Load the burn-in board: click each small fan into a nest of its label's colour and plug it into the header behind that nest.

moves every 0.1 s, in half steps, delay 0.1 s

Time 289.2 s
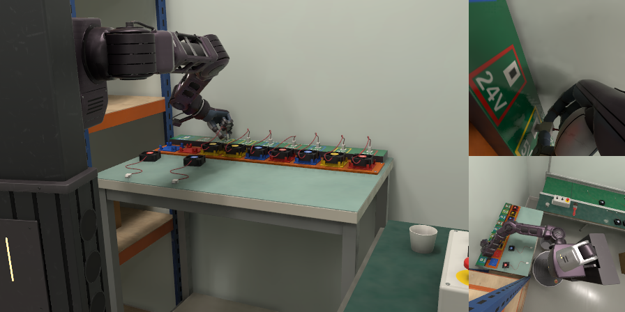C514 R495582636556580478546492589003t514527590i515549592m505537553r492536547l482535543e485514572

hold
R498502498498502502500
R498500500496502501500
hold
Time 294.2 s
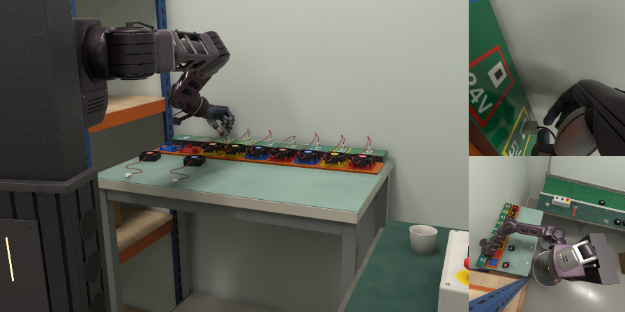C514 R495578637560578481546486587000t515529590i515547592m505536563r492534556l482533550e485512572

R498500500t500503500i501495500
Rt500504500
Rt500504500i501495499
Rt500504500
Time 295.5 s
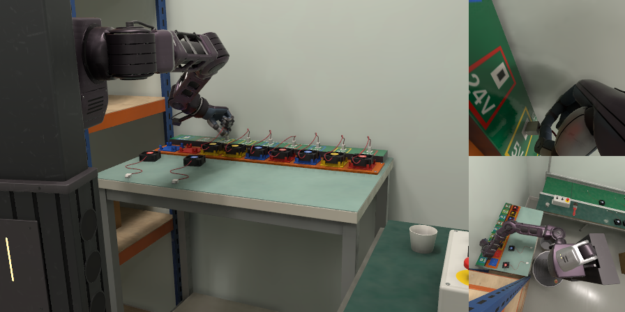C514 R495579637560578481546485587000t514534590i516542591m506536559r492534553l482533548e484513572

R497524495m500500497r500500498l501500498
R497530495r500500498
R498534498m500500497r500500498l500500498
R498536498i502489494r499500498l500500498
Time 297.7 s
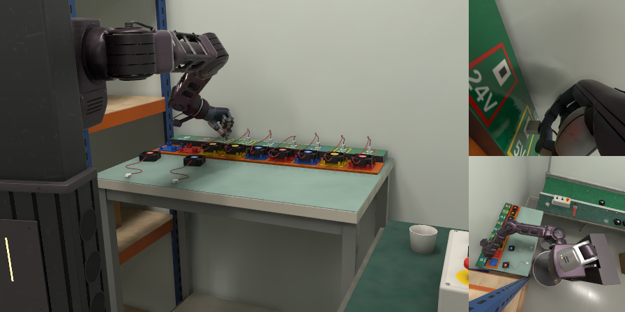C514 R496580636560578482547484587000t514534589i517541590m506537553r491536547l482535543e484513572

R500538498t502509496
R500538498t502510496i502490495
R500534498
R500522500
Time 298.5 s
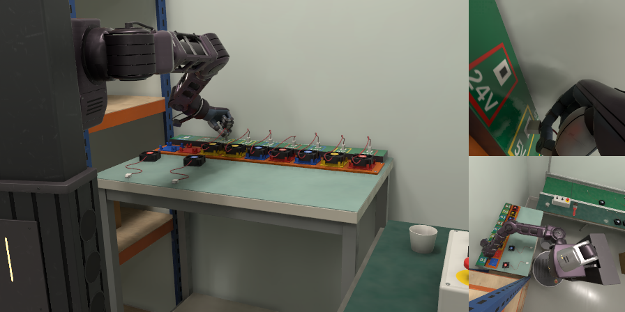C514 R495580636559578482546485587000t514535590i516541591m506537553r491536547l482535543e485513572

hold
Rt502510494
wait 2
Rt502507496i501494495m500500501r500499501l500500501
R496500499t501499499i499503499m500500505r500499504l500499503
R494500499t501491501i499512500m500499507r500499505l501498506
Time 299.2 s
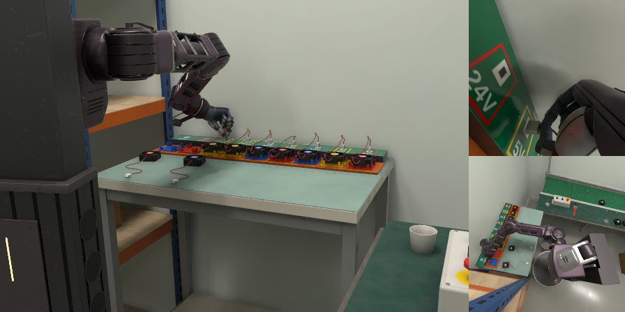C514 R495580636560578481546486587000t514534590i517542590m506537555r492535548l482535544e485513572

R494498499t500489502i498513501m500500505r500499506l500499503
R494498499t501490501i498512501m499501503
R494496499i499504501m499500503r500499503l500500501
R496494499t501498500
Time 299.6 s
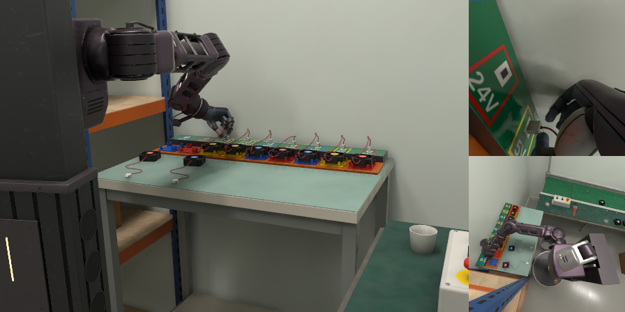C514 R495580636560578481546486587010t515523591i515555591m505537561r492534554l482533547e485513572

R496492499t500501500
R488478500502500502500l500500501
R475460501501498504500l500500501e500462500
R474456497503494515500
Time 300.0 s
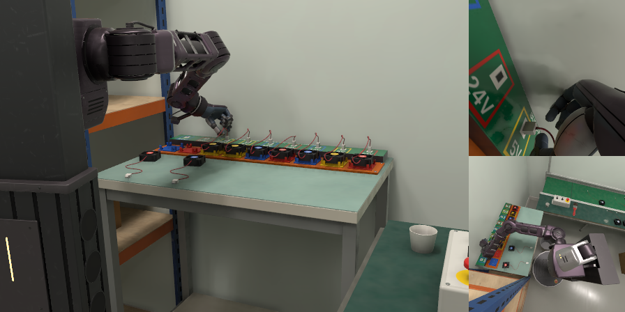C514 R493575637559579482546486588009t515524591i515555592m505537562r492534555l482533549e485509572

R479464492505488526500
R486474487505486534500l501500501
R485476485505486534500e555470462
R479476482505486536500e550474463
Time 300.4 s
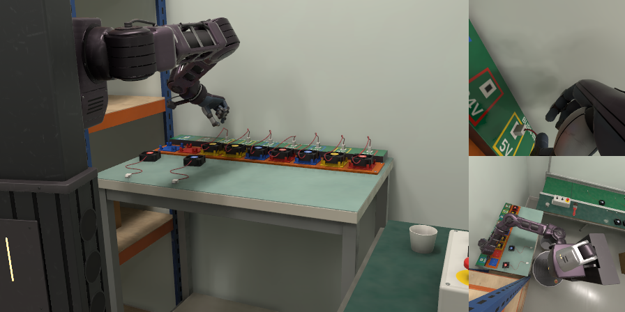C514 R489570635543590489540492591009t515524591i515555592m505537562r492534555l482533550e494502566

R475476481505486534500e549476459
R472478478505486534500
R467480473505486536500
R458480467505484536500
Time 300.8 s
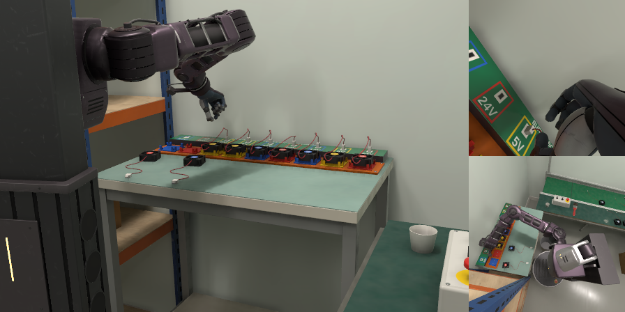C514 R483566631521598496532497595009t515524591i515555592m505537562r492534555l482533550e503499559

R449480461507484536500
R436484452506486532500
R423490446505488527500
R412496441502492521500e506502493
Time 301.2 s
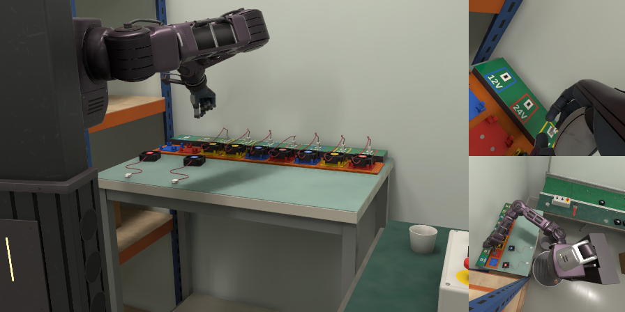C514 R470563622499600501523499597009t515524591i515555592m505537562r492534555l482533550e510499551

R408502439500496512500e494500507
R406508440e476494526
R406516438e468502536
R413522444500500500500e461508541
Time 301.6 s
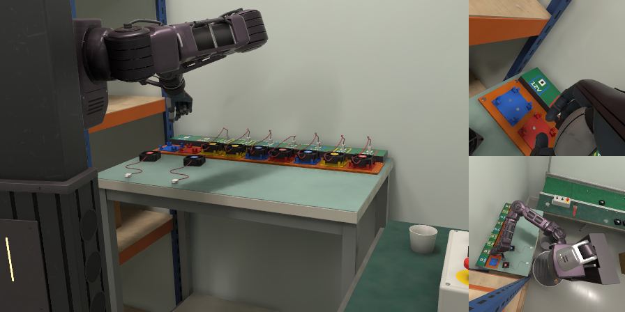C514 R452564610493600501521500598009t515524591i515555592m505537562r492534555l482533550e507499556

R421526447e454508544
R437530459e455498540
R455524470e459490532
R475516483e474490519
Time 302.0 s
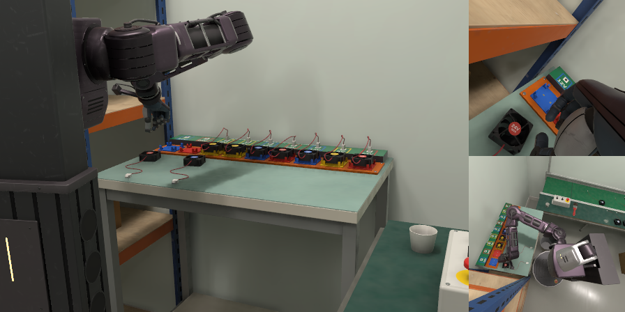C514 R439570601493600502521500598009t515524591i515555592m505537562r492534555l482533550e498499563

hold
hold
hold
hold
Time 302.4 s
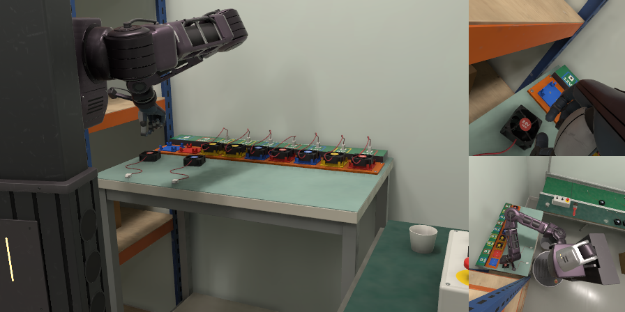C514 R438570600493600501521500598009t515524591i515555592m505537562r492534555l482533550e497498564

hold
Rt500499502i500502503m500500502
Rt500491509i499511510m500502515
Rt500478514i500523513m499519535
Rt500472511i504526509m500538538
Rt499476503i505519502m501546526
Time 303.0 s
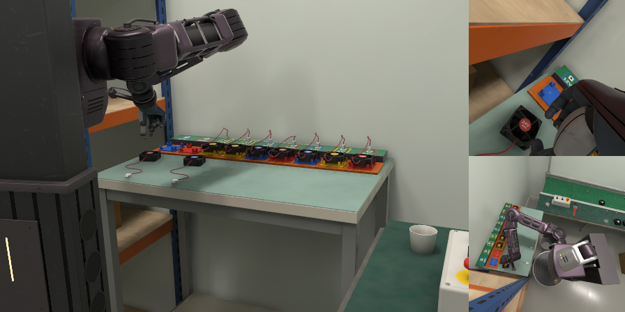C514 R438570600493600501521500598037t515509603i514573605m504545589r492534555l482533550e497498564

Rt498486499i505509499m502533508
Rt498493499i503505499m501519501
Rt499497499
Rm500504500
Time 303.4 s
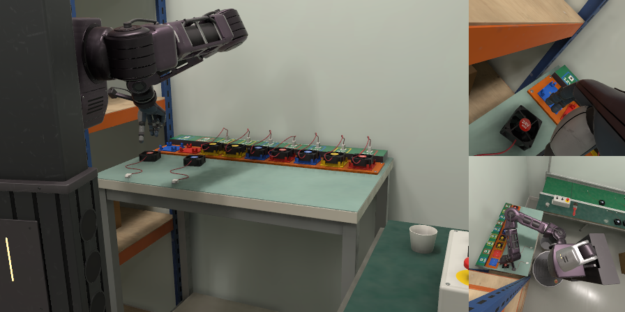C514 R438570600493600501521500598081t513490603i520588605m505587606r492534555l482533550e497498564

Rt500501500i500499500m500500499
R498506502t500510501i500488501m500489500
R499514506i500487501m500488500
R500524510t500508501i500495500m500490500
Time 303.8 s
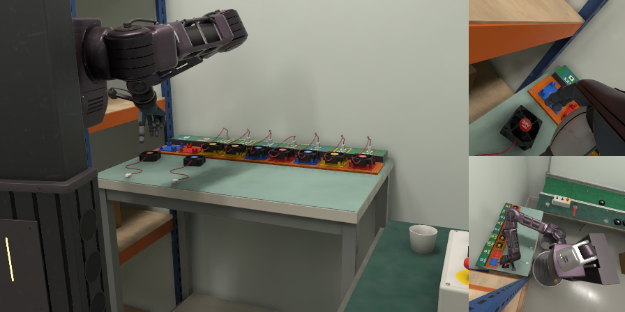C514 R438572601493600501521500598069t513498604i520578606m505580605r492534555l482533550e496499565

R501534515t500505500i500497500
R501538516t500506501m500499500
R502540519t500512500i500494500m500496500r500500498l500500498
R503536517t500504500i500499500m500498500r500501500l500499500
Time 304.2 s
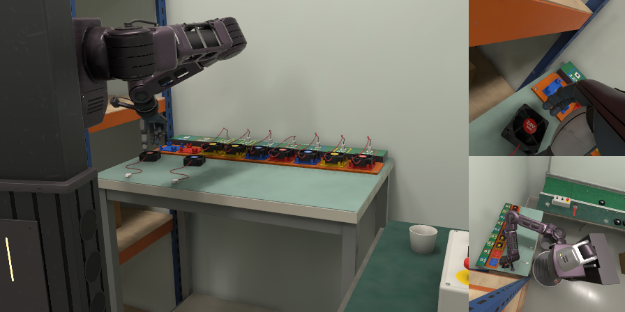C514 R439579604493600501521500598057t513506605i520575606m505576605r492534555l482533550e496505566

R502530513t500497500m499500500r500500501
R499522506m500502500r500500501l500500501
R498514502t500496500e495508503
Re495498503
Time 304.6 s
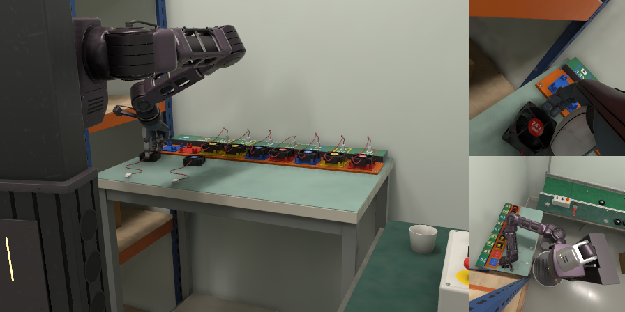C514 R439584606493600501521500598060t513503605i520575606m505576605r492534555l482533550e495509566

hold
R498498500
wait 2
Rt500504500i500496500m500495500
hold
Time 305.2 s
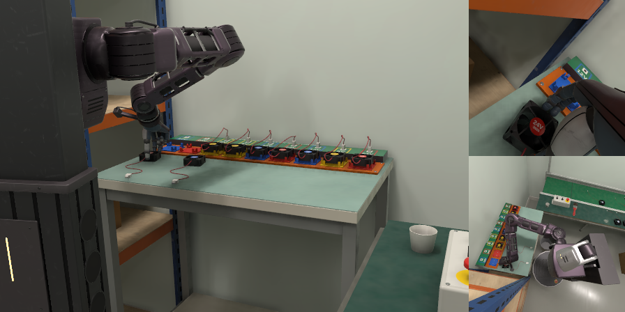C514 R439584606493600501521500598060t513503605i520575606m505576605r492534555l482533550e494508566

Ri500496500m500495500
Rt500503500i500496500m500495500
Rt500503500i500496500m500495500
Rt500503500i500495500m500495500
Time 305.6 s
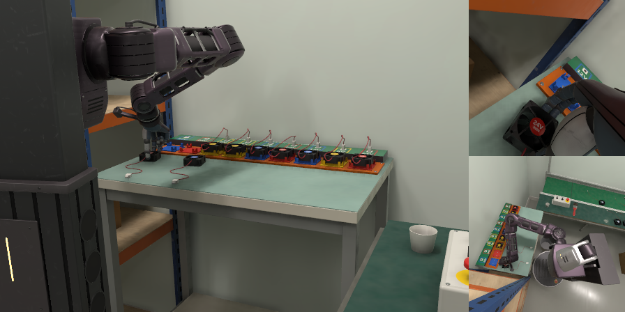C514 R439584606493600501521500598050t513507605i520569606m505569605r492534555l482533550e494508566

Rt500499500i500495500m500499500
Rt500503500i500499500m500498500
Rt500512499i500497499m500495499r500500498l500500499
Rt501520498i499494499m500492498l501500498
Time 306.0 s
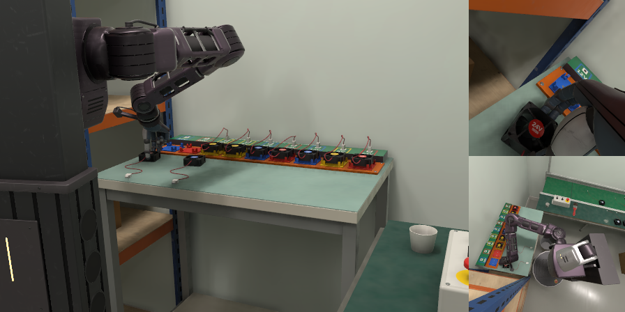C514 R439584606493600501521500598048t513507605i520567606m505567605r492534555l482533550e494508566

R498496498t501520497i499491499m500491498r500500497
R498486498t501521497i499489499m500488497l501500498
R498472500r500500498l500500498
R500450502500504500500r500500498l500500498
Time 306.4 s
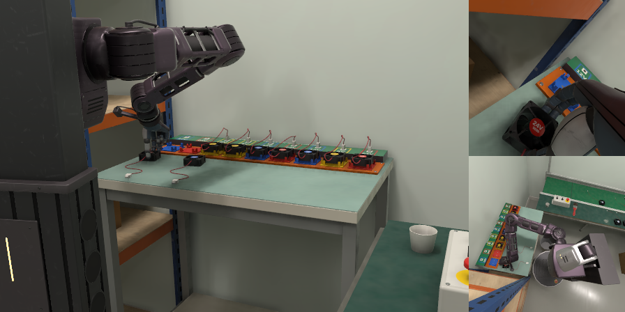C514 R439583606493600501521500598045t513509605i520567605m506567605r492534552l483533547e495506566

R507436507500508500500r500500498l500500498
R529442516500512500500
R556460528500516500500r500500498l500501498e528468475
R577480534500520500500e530478471
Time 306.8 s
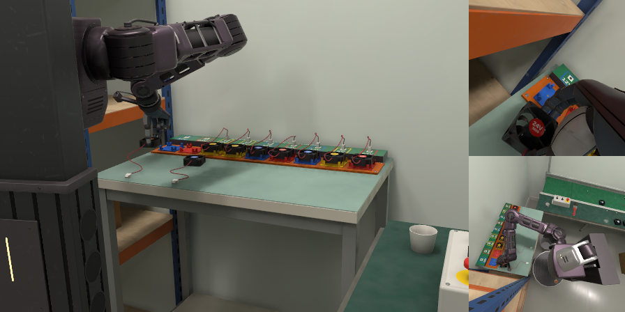C514 R443572609493600502527500596045t513509605i520567605m506566605r492534550l482533545e499499563

R587494536500522500500
R590500541500520500500r500501498l500501499
R585508544500514498500
R563522539500508498500
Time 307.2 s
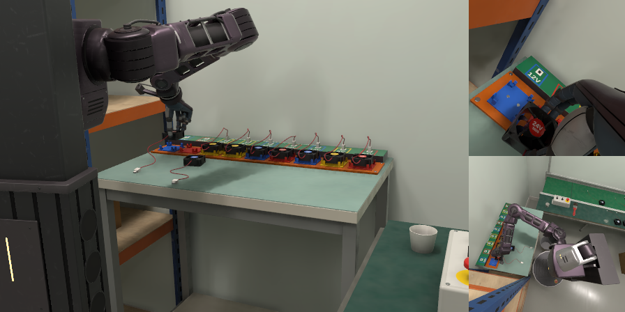C514 R461571617493600502540501592045t513509605i520567605m506566605r492534548l482534544e505499557

R541536531
R519536518t502521496r499501499l500500499
R505526507e494512507
R498512500
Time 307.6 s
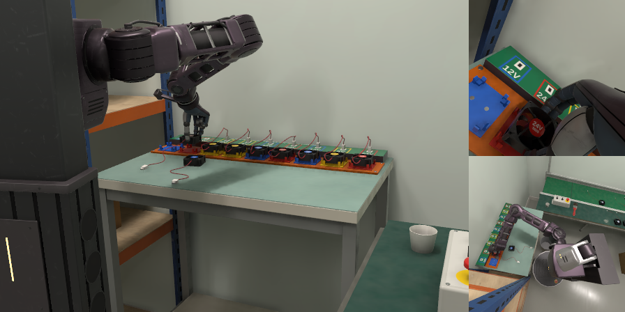C514 R468577622493600502542501591045t513509605i520567605m506566605r491535547l482535543e505503558

hold
R498500498
hold
R498498500
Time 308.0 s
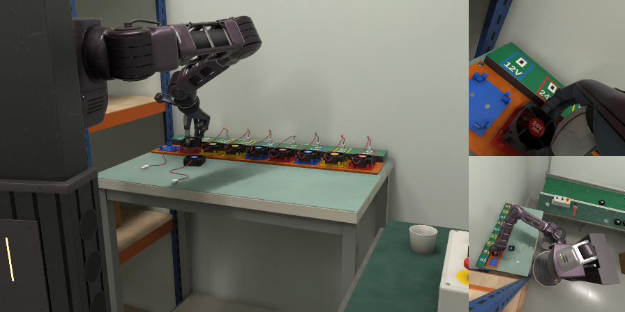C514 R468579622494600503542500591045t513509604i520567605m506566605r491535547l482535542e505503558

hold
Rt502527495i499486498m499486496l500500501
R500500500500498500500t504541487i498479495m499479493r500501501
R502502500500496500500t505546482i498476493m499476491
R500506500t505548481i498474493m499475491r500501500
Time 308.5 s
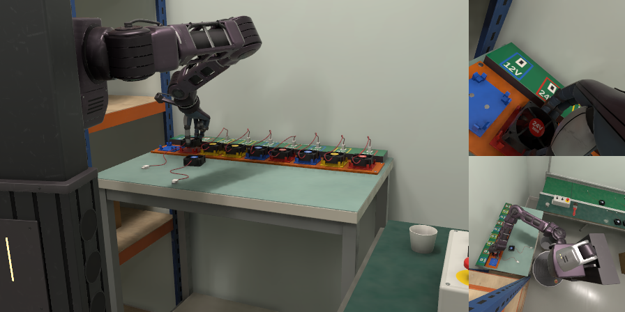C514 R468579623493600503542500591044t513510604i520566605m506566605r491536547l481535543e505503558

R498508498
R498510500i497475493l501500499
R498512500
R498518500
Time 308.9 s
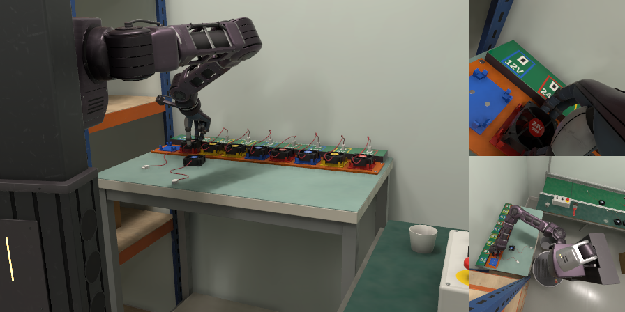C514 R469581623493600502541500591043t513509605i520566605m506565605r491536547l482535543e505505558

R498522498
R498530498
R498536498
R498536498
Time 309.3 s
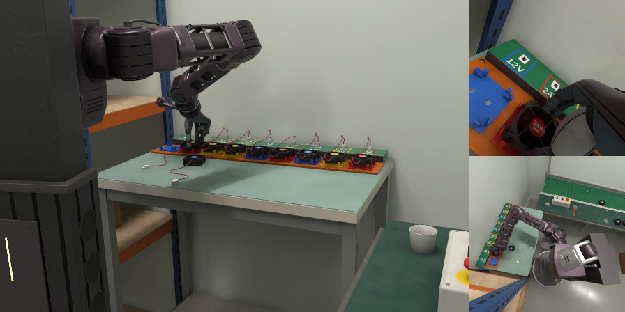C514 R469582623493600504541499591043t513509605i520565605m506565605r491536547l482535543e505506558

hold
hold
R500532498
R498522498
R498510498
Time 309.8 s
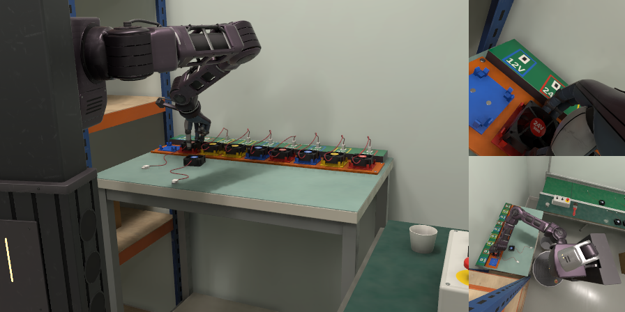C514 R469582623493600504541499591043t513509605i519565605m506565605r491536547l482535543e505506558

R498502498
R498496498
Re500494500
hold
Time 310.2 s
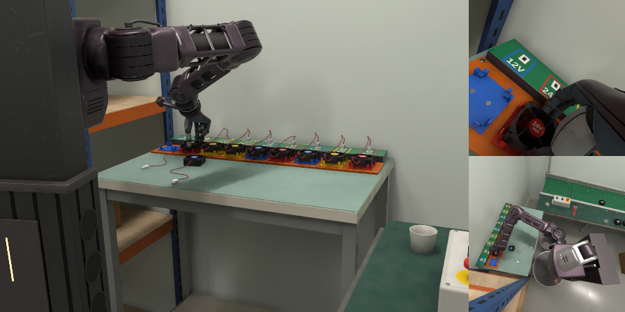C514 R469581623493600502541501591043t513509605i520565605m506565605r491536547l482535543e505505558

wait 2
Rt503536490i499482496m499482494
Rt500511499i500495499m500494499
R498500498t500499500i500501500m500501500
R498498498t500497500i499503500m500503500
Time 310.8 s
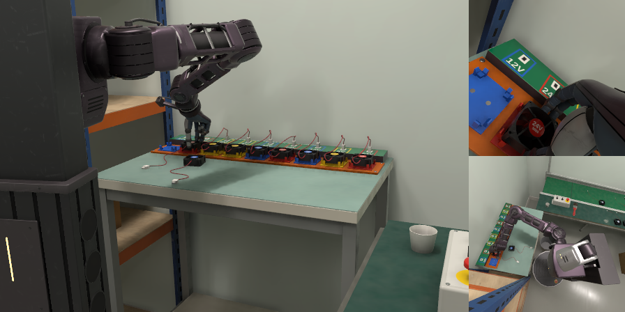C514 R469581623493600503541500591046t513508605i520567605m506567605r491536547l482535543e505505558

R498496498t500495499i499505500m500505500
R498492498t500488499i500514500m500513500r500500503l501498502
R498484500t499493500i500511500m500510500r500498505l500499504
R498474500t499498500i500503500m500504500r500497504
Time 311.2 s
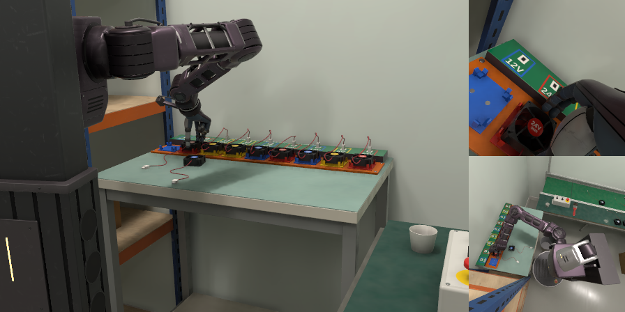C514 R469580623493600503541500591068t513498604i520579605m506578606r491536550l482533545e505504558

R498466500t500503500r500499504l500500502
R498462498t500503500r500499504l500500503e501474496
R498468498r500500503
R498478500
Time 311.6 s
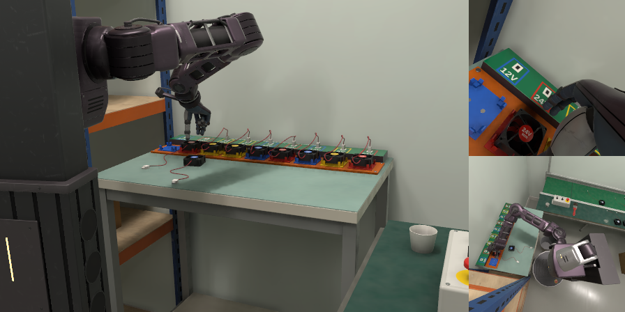C514 R469573623493600503541500591063t513501604i519577605m506577606r491534555l482533548e506500557

R498490500
Ri501500500l501500501
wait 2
Ri500501500m500499500
Rt500498500i498504500m499489497
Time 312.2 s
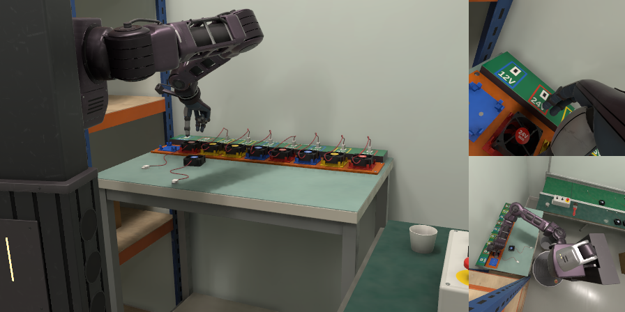C514 R469572623493600502541500591063t513501604i520577606m506577606r491534555l482533549e506499556

Rt500493500i495508499m498470485
Rt500490500i494510499m499465469
Rt500491499i495508498m501474462l500499501
Ri497504499
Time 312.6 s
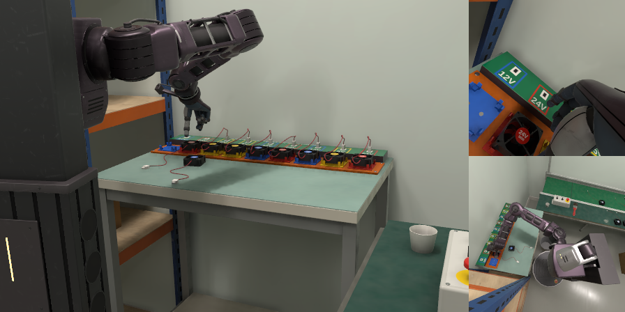C514 R469572623493600502541500591059t513492604i514588604m504539575r491534555l482533550e506499557

hold
Rm500499496
hold
R493496493500496500500t500508500i499491501
R487492481500488500500t501513496i500488497
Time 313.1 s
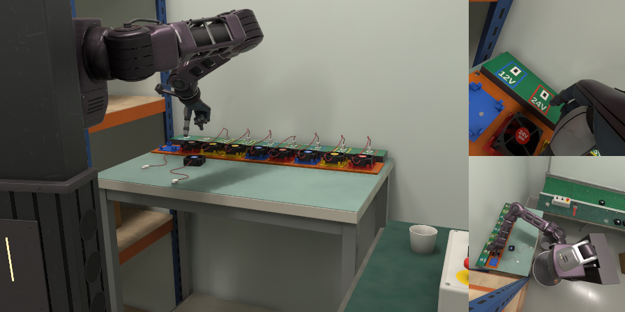C514 R469572623493600502541500591060t513490603i513589604m505536562r491534555l482532550e506499556

R480488469502480500500t500515489i500488492
R473490462502472502500t500512487i501489487
R469492459502466502500t500511491i500490490
R469494463502464502500t501511496i501490495
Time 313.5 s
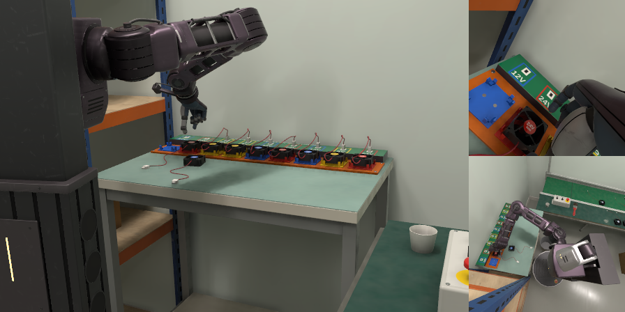C514 R465570617492600502526500597033t513508593i513570594m505536562r491534555l482532550e510498552

R470496465502462502500t501510499i501490499e514492480
R472498468502462502500t501504499i501495500
R471498470502462502500i501495500
R471498472502464502500i500497500
